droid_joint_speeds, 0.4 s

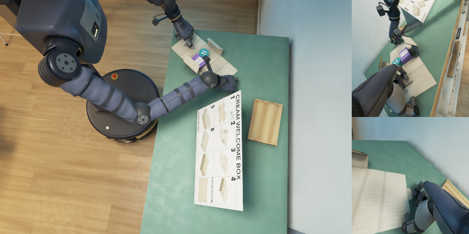R joints 42 16 -47 69 33 -56 22, 644 -75 -2, -6 12 -99, 96 27 -3, 30, tips 16 17 107, 15 80 109, 6 43 74, -10 40 66, -22 39 60. L joints 4 37 -27 113 42 -57 -10, 441 156 -2, 5 -4 -100, -72 69 -6, 30, tips 16 -15 107, 16 -77 107, 6 -44 74, -10 -40 66, -22 -39 60. Torso joints 690. Base. Camera 500 -581 1121, -7 28 -96, 100 5 -5

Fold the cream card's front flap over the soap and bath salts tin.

[-0.17, 0.10, 0.10, 0.15, 0.10, 0.30, -0.04, 0.71, 0.000, 0.000, 0.000, 0.001, -0.006, -0.003, 0.000, 0.000, 0.000, 0.000, 0.000, 0.000, 0.000, 0.000, 0.000, 0.00, 0.00, 0.00, 0.00, 0.00, 0.00, 0.00, 0.71, 0.002, -0.003, -0.002, 0.000, 0.000, 0.000, 0.000, 0.000, 0.000, 0.000, 0.000, 0.000, 0.000, 0.000, 0.000, 0.000, 0.000, 0.000, 0.000]
